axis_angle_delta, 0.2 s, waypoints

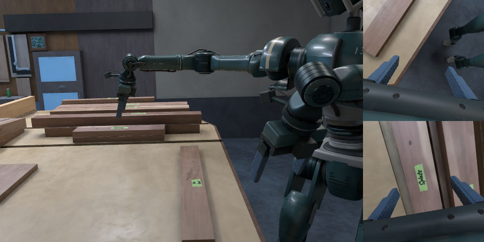R 328 -785 123, 11 -26 -96, -70 -71 11, 102. L 521 38 135, -17 -39 -90, -91 41 -1, 94. Camera 1103 345 398, -69 -69 -24, -70 71 -2

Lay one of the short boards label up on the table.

right position: 0.0 0.0 0.0; rotation: -0.82 0.23 -0.52 0.3
left position: 0.0 0.0 0.0
